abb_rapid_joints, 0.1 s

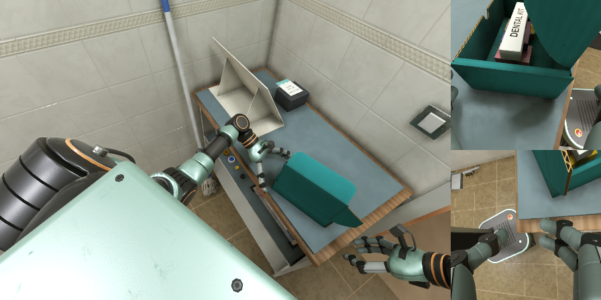R joints 1 17 119 54 -109 49, 395 -166 128, 0 55 -84, 90 -36 -24, 37, tips 0 -30 145, 12 24 145, -12 24 145. L joints 19 9 70 66 -92 -2, 521 117 57, 1 -84 -55, -100 -1 0, 126, tips 0 90 136, 12 -89 137, -12 -89 137. Torso joints 799. Base. Head 38 54. Camera 111 46 711, 46 36 -81, 61 -79 0
T_ROB_R: MoveAbsJ [0.6,16.9,118.7,54.0,-108.5,48.8], vmax, fine, tool0;
T_ROB_R: g_MoveTo 37.0;
T_ROB_R: Set_thumb [0.0,-30.3,144.5];
T_ROB_R: Set_index [11.5,23.8,145.1];
T_ROB_R: Set_middle [-11.5,23.8,145.1];
T_ROB_L: MoveAbsJ [19.3,9.4,69.7,65.6,-91.8,-2.2], vmax, fine, tool0;
T_ROB_L: g_MoveTo 126.1;
T_ROB_L: Set_thumb [0.0,90.0,135.6];
T_ROB_L: Set_index [11.5,-89.0,136.7];
T_ROB_L: Set_middle [-11.5,-88.7,137.0];
Set_torso [799.1];
Set_base [0.0,0.0,0.0];
Set_head [37.9,54.0];

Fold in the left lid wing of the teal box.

T_ROB_R: MoveAbsJ [0.7,16.6,118.7,53.7,-108.8,48.6], vmax, fine, tool0;
T_ROB_R: g_MoveTo 36.2;
T_ROB_R: Set_thumb [0.0,-30.3,145.5];
T_ROB_R: Set_index [11.5,28.8,147.1];
T_ROB_R: Set_middle [-11.5,28.8,147.1];
T_ROB_L: MoveAbsJ [19.6,9.4,69.2,65.7,-91.8,-2.4], vmax, fine, tool0;
T_ROB_L: Set_thumb [0.0,89.9,135.7];
T_ROB_L: Set_index [11.5,-89.1,136.6];
T_ROB_L: Set_middle [-11.5,-88.5,137.1];
Set_base [-0.1,-0.1,0.0];
